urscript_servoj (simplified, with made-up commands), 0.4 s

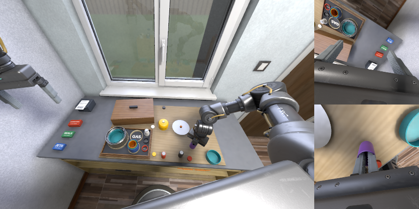R joints 79 47 -123 117 -54 -24 25, 367 -326 79, 0 0 -100, -78 -63 0, 8. L joints 146 37 -130 108 -76 39 150, 470 330 521, 0 0 -100, 0 100 0, 110. Torso joints 840. Base. Camera 129 -18 776, 68 -15 -72, -22 -98 0
right: servoj([1.3742, 0.8279, -2.1527, 2.0334, -0.9496, -0.4237, 0.4277])
right: rq_move(236)
left: servoj([2.5455, 0.6526, -2.2770, 1.8900, -1.3250, 0.6829, 2.6198])
left: rq_move(0)
set_torso([0.840])
set_base([0.000, 0.000, 0.0000])

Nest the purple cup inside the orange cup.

right: servoj([1.5066, 0.6848, -2.1105, 2.1584, -1.0960, -0.3518, 0.7206])
right: rq_move(232)
left: servoj([2.5440, 0.6524, -2.2784, 1.8871, -1.3247, 0.6825, 2.6170])
set_base([0.000, 0.000, -0.0001])
